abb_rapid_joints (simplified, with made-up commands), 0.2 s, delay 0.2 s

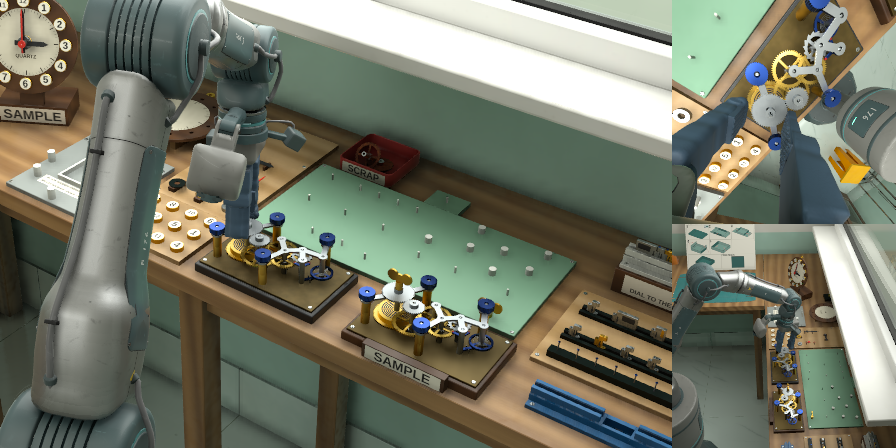R joints -6 30 92 -1 69 -94, 559 54 53, -19 -4 -98, -96 -18 19, 45. Torso joints 25. Base. Camera -617 -439 934, 79 24 -56, 32 -95 5
MoveAbsJ [-6.3,30.1,92.1,-1.2,68.6,-93.7], v10, fine, tool0;
g_MoveTo 44.9;
Set_torso [24.6];
Set_base [0.0,0.0,0.0];

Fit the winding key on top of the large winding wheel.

MoveAbsJ [-5.7,28.9,91.5,-1.0,70.3,-92.5], v60, fine, tool0;
Set_base [-0.2,0.0,0.0];
